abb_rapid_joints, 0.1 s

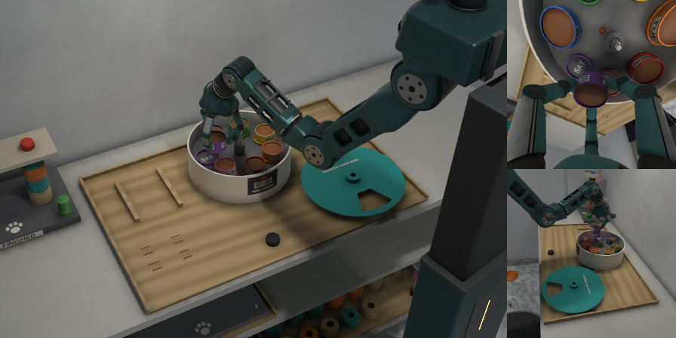R joints -12 31 86 -6 -77 -160, 596 116 156, 1 13 -99, -99 10 1, 50, tips 0 -34 152, 29 16 152, -28 16 152. Torso joints 719. Base. Camera -566 960 1333, 57 -48 -67, -64 -77 0
MoveAbsJ [-11.7,30.7,86.3,-5.6,-77.1,-160.3], vmax, fine, tool0;
g_MoveTo 49.8;
Set_thumb [0.0,-33.9,152.1];
Set_index [28.6,16.5,152.2];
Set_middle [-28.3,16.3,151.9];
Set_torso [718.5];
Set_base [0.0,0.0,0.0];

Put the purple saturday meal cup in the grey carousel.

MoveAbsJ [-10.7,34.9,75.0,-1.5,-69.3,-165.4], vmax, fine, tool0;
g_MoveTo 35.1;
Set_thumb [0.0,-23.8,149.4];
Set_index [16.2,9.6,147.8];
Set_middle [-15.4,8.9,147.6];
Set_base [-0.1,0.0,0.0];
